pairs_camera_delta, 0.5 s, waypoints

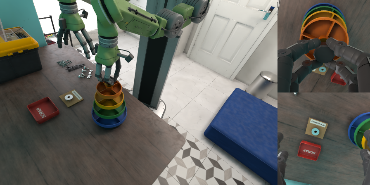R -271 -191 647, -12 71 70, 91 36 -21, 126, tips 18 -74 147, 18 74 147, -18 74 147, -18 -74 147. L -118 -53 585, -13 71 70, -37 62 -69, 7, tips 20 10 144, 18 -12 145, -18 -8 144, -18 9 144. Base. Camera 632, 12 -71 -69

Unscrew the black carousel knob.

R: position x=+1 y=+0 z=+0 rotation rx=+0.0 ry=-0.1 rz=+0.1 index index_x=+0 index_y=+0 index_z=+0 middle middle_x=+0 middle_y=+0 middle_z=+0 ring ring_x=+0 ring_y=+0 ring_z=+0 | L: position x=+2 y=+0 z=+0 rotation rx=+8.1 ry=-44.8 rz=-44.4 grip=-7 thumb thumb_x=-2 thumb_y=-24 thumb_z=-14 index index_x=+0 index_y=+36 index_z=-23 middle middle_x=+0 middle_y=+32 middle_z=-21 ring ring_x=+0 ring_y=-33 ring_z=-22 | base forward=+0 left=+1 turn_left=+0.0
